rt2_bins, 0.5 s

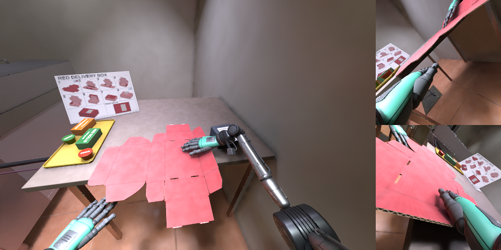R 574 -175 793, 8 13 -99, 37 92 14, 29, tips 54 104 74, 27 143 97, 5 154 101, -18 144 98, -40 123 85. L 355 246 721, 28 -13 -95, -86 40 -31, 28, tips 56 -104 74, 26 -141 100, 4 -154 102, -18 -145 98, -40 -123 85. Base. Head -10 26. Camera 156 -16 1287, 81 -16 -56, -18 -98 3

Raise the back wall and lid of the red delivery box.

0 128 128 128 128 128 128 217 128 128 128 128 128 128 127 126 129 128 128 127 128 128 128 130 118 128 128 128 128 181 128 128 128 128 128 128 128 128 128 128 128 128 128 128 128 128 128 128 128 128
